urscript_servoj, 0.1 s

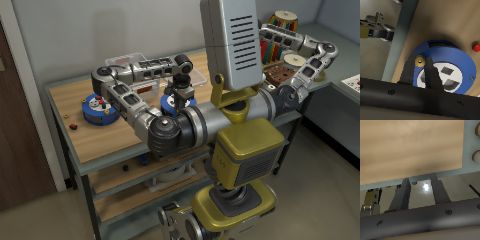R joints 128 69 -112 115 -73 97 38, 370 -310 986, 0 0 -100, 11 -99 1, 37. L joints 95 20 -89 115 95 -91 -161, 331 19 906, 0 0 -100, 97 24 0, 18. Torso joints 331. Base. Camera -512 498 1705, 65 -38 -66, -44 -89 7
servoj([2.2284, 1.2088, -1.9556, 2.0058, -1.2749, 1.6924, 0.6610]) # right
rq_move(170) # right
servoj([1.6563, 0.3571, -1.5505, 2.0080, 1.6637, -1.5813, -2.8182]) # left
rq_move(212) # left
set_torso([0.331])
set_base([0.000, 0.000, 0.0000])

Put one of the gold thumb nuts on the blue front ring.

servoj([1.6532, 0.3571, -1.5506, 2.0083, 1.6606, -1.5814, -2.8443]) # left
rq_move(254) # left
